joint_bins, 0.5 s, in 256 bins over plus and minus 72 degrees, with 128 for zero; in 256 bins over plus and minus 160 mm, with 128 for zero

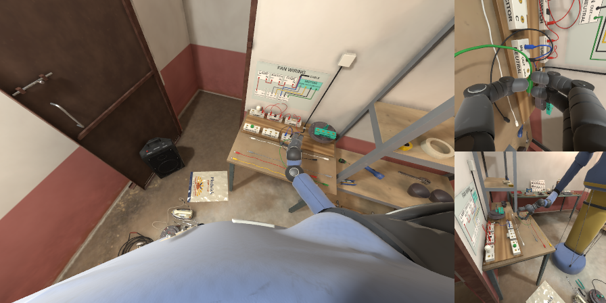R joints -11 32 -14 111 36 -52 31, 691 -509 903, 72 -44 -54, 42 -36 84, 3, tips 0 -15 158, 15 10 160, -15 12 160. Torso joints 933. Base. Camera 122 -13 1734, 53 -4 -84, -8 -100 0

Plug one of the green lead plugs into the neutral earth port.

121 120 151 114 95 178 209 0 128 128 128 128 128 128 128 128 128 129 128 128 128
